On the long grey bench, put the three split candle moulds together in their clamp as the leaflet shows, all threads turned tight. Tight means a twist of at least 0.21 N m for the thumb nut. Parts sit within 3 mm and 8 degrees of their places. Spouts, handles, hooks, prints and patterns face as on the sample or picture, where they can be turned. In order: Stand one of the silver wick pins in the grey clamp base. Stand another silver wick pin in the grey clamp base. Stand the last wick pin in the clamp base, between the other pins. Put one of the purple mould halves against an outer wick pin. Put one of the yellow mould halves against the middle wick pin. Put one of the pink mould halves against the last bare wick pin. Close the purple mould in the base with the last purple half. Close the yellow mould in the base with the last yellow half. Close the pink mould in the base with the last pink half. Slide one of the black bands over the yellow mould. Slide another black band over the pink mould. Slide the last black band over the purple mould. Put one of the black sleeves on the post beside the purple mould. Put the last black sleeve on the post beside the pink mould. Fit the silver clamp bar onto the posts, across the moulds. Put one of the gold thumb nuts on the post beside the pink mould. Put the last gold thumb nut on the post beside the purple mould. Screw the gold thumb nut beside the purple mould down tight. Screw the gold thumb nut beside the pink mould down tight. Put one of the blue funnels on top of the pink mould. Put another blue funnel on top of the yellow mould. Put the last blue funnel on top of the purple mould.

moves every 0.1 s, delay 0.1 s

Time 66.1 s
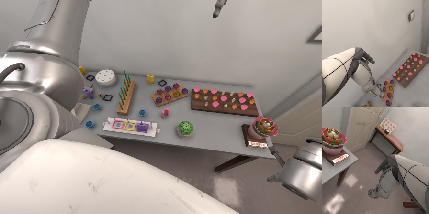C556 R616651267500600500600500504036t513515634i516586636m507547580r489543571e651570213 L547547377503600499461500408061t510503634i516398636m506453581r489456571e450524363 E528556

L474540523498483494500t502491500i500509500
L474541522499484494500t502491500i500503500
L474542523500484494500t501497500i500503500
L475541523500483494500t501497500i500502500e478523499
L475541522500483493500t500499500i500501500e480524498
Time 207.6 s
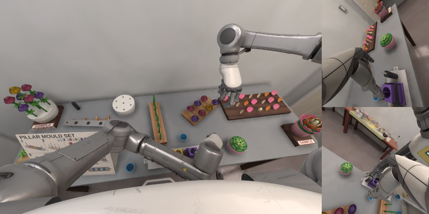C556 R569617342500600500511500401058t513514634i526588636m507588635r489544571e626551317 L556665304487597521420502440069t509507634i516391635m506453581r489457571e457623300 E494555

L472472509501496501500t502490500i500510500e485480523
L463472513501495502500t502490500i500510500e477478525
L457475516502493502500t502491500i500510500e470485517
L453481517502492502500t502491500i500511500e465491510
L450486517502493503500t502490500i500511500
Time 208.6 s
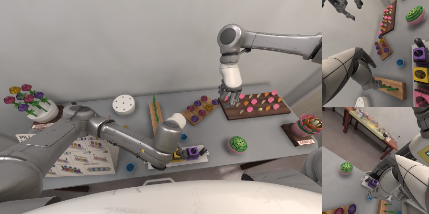C556 R569617342500600500511500401058t513514634i526588636m507588635r489544571e626551317 L512647321477595522435502424026t514478634i516419636m506453580r489457571e424612310 E494555

L449500518502492503500t500501500i500501500m501500500r500500501e456488493
L449501518502493503500t500498500i500501500m500500501r500500501e457493486
L450501518502493503500t499502501i499493501e458495483
L450502518501492503500e459490484
L450503519501492502500e460485485
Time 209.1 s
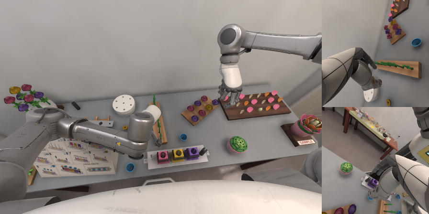C556 R570617342500600500511500401058t513514634i526588636m507588635r489544571e627551317 L485648331470593521446501416024t514477634i517422635m507453580r489457571e401608304 E494555

L450504519501493502500e462484484
L450504518502493503500e464484483
L450505518502492503500e467483483
L450506518501492503500e470483483
L450506519501493503500e472483482
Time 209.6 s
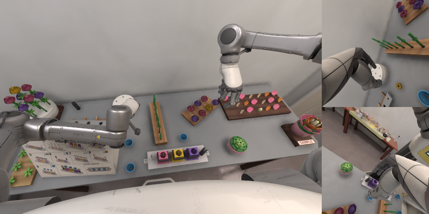C556 R570617342500600500511500401058t513514634i526588636m507588635r489544571e627551316 L458651342463591518459501409025t514478634i516421635m506453580r489457571e381600295 E494555

L450506518501493502500e475483483
L450507518501492502500e478484484
L450507519501492503500e481486485
L451507519502493503500e484487486
L451508518501493503500e486488488
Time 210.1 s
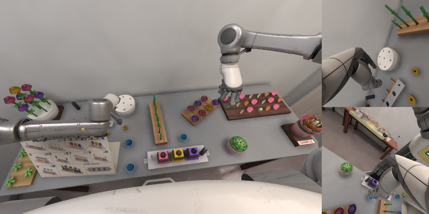C556 R570616342500600500511500401058t513514634i526588636m507588635r489544571e627551316 L431655353456589513472500404025t514478634i516421635m506453580r489457571e368591286 E494555

L451508518501493502500e489489490
L451509519501493502500e491491491
L452509518501493503500e493493493
L451509518501493503500e496495496
L452509518501493503500e497497497
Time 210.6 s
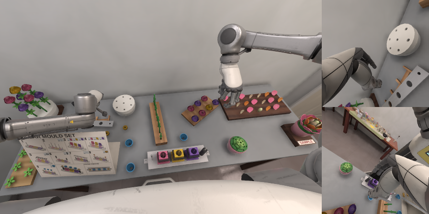C556 R570616342500600500511500401058t513514634i526588636m507588635r489544571e627551317 L404660363451587508485500401025t514478634i516421635m506453580r489457571e362585280 E494555

L452510518501493503500e499499499
L452511518501493502500e501500502
L452511519501493502500
L452511519500493503500
L453513518500493503500
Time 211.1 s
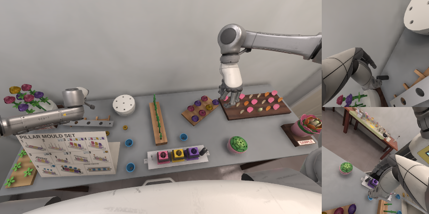C556 R570616342500600500511500401058t513514634i526588636m507588635r489544571e627551316 L378666373446584501498500400025t514478634i516421635m506453580r489457571e361584279 E494555

L454513518501493503500
L457513517501494502500e511509513
L465512513501495502500
L477509509501496502500
L488507504
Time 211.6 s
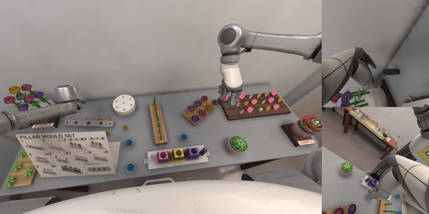C556 R570616342500600500511500401058t513514634i526588636m507588635r489544571e628551316 L355673382443582494510500401025t514478634i516421635m506453580r489457571e365587283 E494555

hold
hold
L501499499500500500500
hold
hold
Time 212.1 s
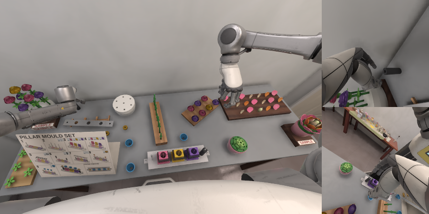C556 R570616342500600500511500401058t513514634i526588636m507588635r489544571e627551316 L353675383443582494511500401025t514478634i516421635m506453580r489457571e366589285 E494555

L502505501
L504511502500501500500
L504516501
L502517500
L501515499
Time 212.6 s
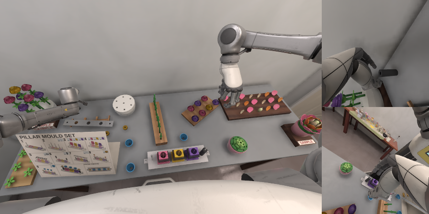C556 R570616342500600500511500401058t513514634i526588636m507588635r489544571e627551316 L354680384443582494510500401025t514478634i516421635m506453580r489457571e369593286 E494555

L501512499
L500506499
hold
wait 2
L500499498
L501499498
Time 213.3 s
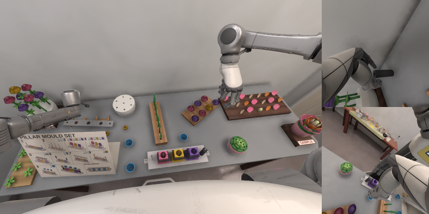C556 R570616342500600500511500401058t513514634i526588636m507588635r489544571e627551316 L354685384443582494510500401025t514478634i516421635m506453580r489457571e372597287 E494555

hold
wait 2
Lt501496500i500502500
Lt501495500i500504500
Lt501495500
Lt501496500i500504500
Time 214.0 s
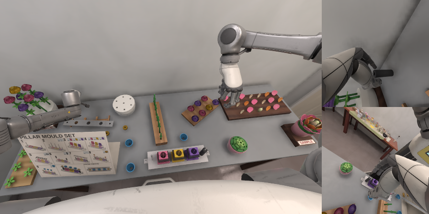C556 R570616342500600500511500401058t513514634i526588636m507588635r489544571e627551316 L354685384443582494510500401020t515474634i516423635m506453580r489457571e372597286 E494555

Lt501497500i500504500
Lt501497500
Lt501497500i500504500
Lt501497500i500504500
Lt501497500
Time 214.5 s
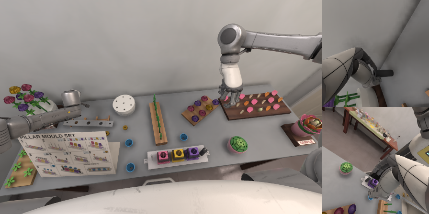C556 R570616342500600500511500401058t513514634i526588636m507588635r489544571e627551316 L354685384443582494510500401013t515469634i517428635m506453580r489457571e372597286 E494555

Lt501497500i500504500
Lt501497500i500504500
Lt500501500i500501500
Lt500496499i500504499m500500499r500500499
Lt501491497i501508497m500500497r500500497
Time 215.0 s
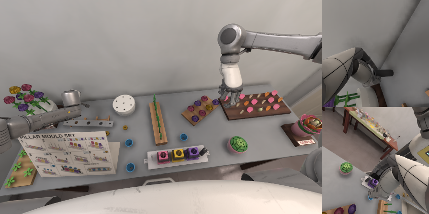C556 R570616342500600500511500401058t513514634i526588636m507588635r489544571e627551316 L354685384443582494510500401010t515468634i517430636m506453580r489457571e372597286 E494555

Lt501489497i501510497
Lt500490497m500500497r500500497
Lt500490497i501510497m500500497r500500497
Lt500490497m500500497r500500497
Lt500490497m500500497r500500497
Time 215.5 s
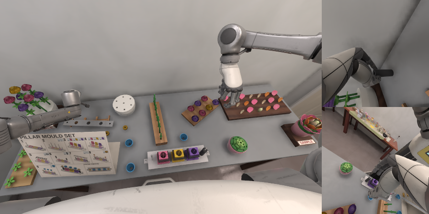C556 R570616342500600500511500401058t513514634i526588636m507588635r489544571e627551316 L354685384443582494510500401008t516466633i517431635m507453576r489457567e372597286 E494555

Lt500490498m500500497r500499497
Lt500490498m500500497r500499497
Lt500490497m500500497r500499497
L501495499t500490497m500500497
L501487499t500490497m500500497r500499498
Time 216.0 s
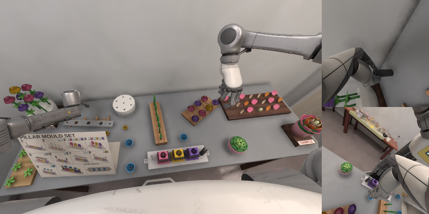C556 R570616342500600500511500401058t513514634i526588636m507588635r489544571e627551316 L354685384443582494510500401008t516466634i516431635m507453571r489455562e372597286 E494555

L505476496500499500500t500490497m500499498e491484500
L512467491t500490497m500499498r500499499e487478498
L521463485500498500500t500490497r499499499e486479495
L530463479500496500500t500490497e488482495
L537467475499495500500t500490497
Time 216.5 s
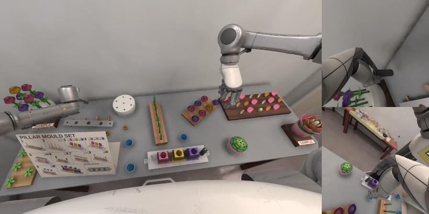C556 R570616342500600500511500401058t513514634i526588636m507588635r489544571e628551316 L361670379443582493512501401008t516466634i516431635m507452568r489454560e365588284 E494555

L540470474499495500500t500490497
L542474473499495500500t500490497
L543476472499495500500t500490497
L543478472499495500500t500490497e505500508
L543479471499495500500t500490497e508502511
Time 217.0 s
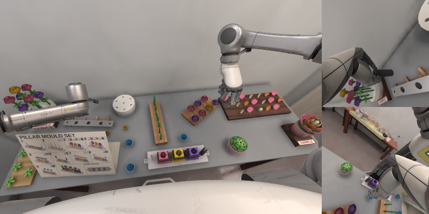C556 R570616342500600500511500401058t513514634i526588636m507588635r489544571e627551316 L383655366444582489521501402008t516466634i516431635m507452568r488454560e362583281 E494555

L545480471499494500500t500490497e510506512
L545481471499494500500t500490497e514511515
L545483471499494501500t500490497e517514517
L546484471499495501500t499490497e520517518
L544486473499495500500t499490497e521509523
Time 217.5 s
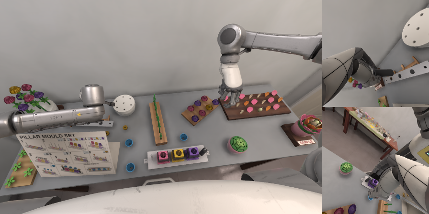C556 R570616342500600500511500401058t513514634i526588636m507588635r489544571e627551316 L406646350445582483530501405008t516466634i516431635m507452568r488454560e366587286 E494555

L541488475499495500500t499490497e520474540
L537489477499496500500t499490497e523444553
L537488475499495500500t499490497e534433558
L541488472499494500500t499490497e548440556
L544488470499494500500t499490497e557450550
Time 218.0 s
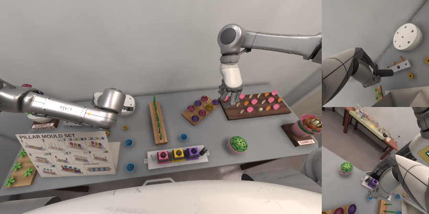C556 R570616342500600500511500401058t513514634i526588636m507588635r489544571e627551316 L427640337447582480537501407008t516466634i516431635m507452568r488454560e379571307 E494555

L546489469499494500500t499490497e561463542
L546490469499494500500t499490497e563475534
Re499501502 L546491469499494500500t499490497e565477528
L546494469499494500500t499490497e570474524
L547496469499494500500t499490497e577472518
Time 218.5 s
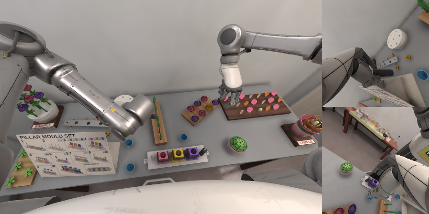C556 R570617342500600500511500401058t513514634i526588636m507588635r489544571e627552316 L452636321449582475546501411008t516466633i516431635m507452568r488454560e410554328 E494555

L547498469499494500500t499490497e579470511
L546500469499494499500t499490497e580471502
L545505469499494499500t499490497e575481496
L544510469499494500500t498490497e562501494
L540516472499495500500t498490497
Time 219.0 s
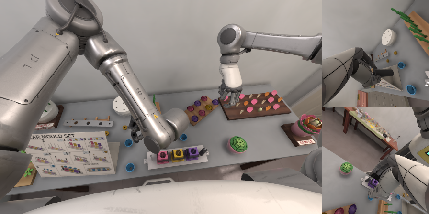C556 R569617342500600500511500401058t513514634i526588636m507588635r489544571e626552316 L476637305452582469554500416008t516466633i516431635m507452568r488454560e451540333 E494555

L533522477499496499500t498490497e540522492
L522527484500497499500t498490497e530521493
L513530490t498490497e514530496
L506527494t498490497e499537499
L500521497t498490497e489535501
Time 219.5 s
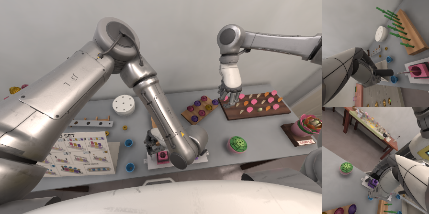C556 R569617342500600500511500401058t513514634i526588636m507588635r489544571e626552317 L489650296453581466559500419008t516466633i516431635m507452568r488454560e471552329 E494555

L498513499t498490497e490522501
Lt498490497e496509500
Lt498490497i502511497
Lt498490497
Lt498490497
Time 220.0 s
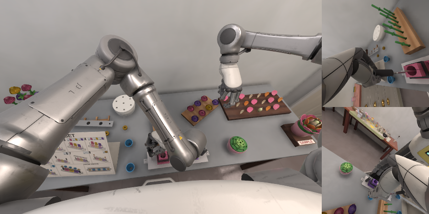C556 R569617342500600500511500401058t513514634i526588636m507588635r489544571e626552316 L490655296453582466559500419008t516466633i517431635m507452568r488454560e468562329 E494555

L499502498t498490497e497506500
L499506497t498490497e494513500
L499510497t498490497e494518499
L499512498501500500500t498490497e495519498
L499517498t498490497e492525497
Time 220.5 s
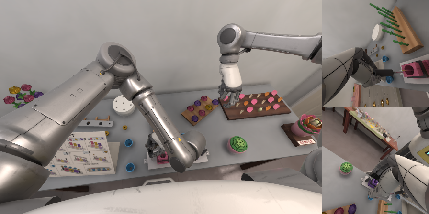C556 R569616342500600500511500401058t513514634i526588636m507588635r489544571e626552317 L490658295453582466559500419008t516466634i517431635m507452568r488454560e467566329 E494555

L499523498t498490497e489533495
L499526499t498490497e488536493
L499527499t497490497e488536491
L499527499t497490497e488536489
L499527498t497490497e489534488
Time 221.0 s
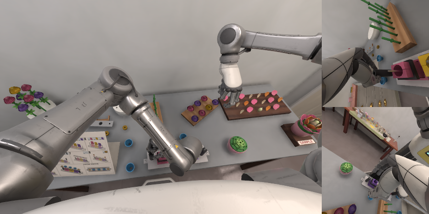C556 R569616342500600500511500401058t513514634i526588636m507588635r489544571e626552316 L490671295453582466559500419008t516466633i517431635m507452568r488454560e462583325 E494555

L499524498t497490497e493526490
L500520498t497490497e495521491
L500512499t497490497e495514494
Lt497491498
Lt497491498
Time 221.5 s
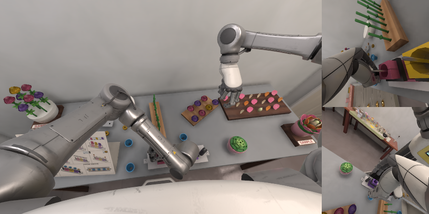C556 R569616342500600500511500401058t513514634i526588636m507588635r489544571e627552317 L490681295453582467559501419008t516466633i517431635m507452568r488454560e458597320 E494555

Lt497491498
Lt498492498i502509498
Lt499497499i501504499
Lt500501500i499500500
Li500499500
Lt500501500
Lt500501500i501499500
Lt500502500i500498500
Lt500504500i500496500
Lt499504500m500500501r500501501
Lt499504500m500501506r500502505
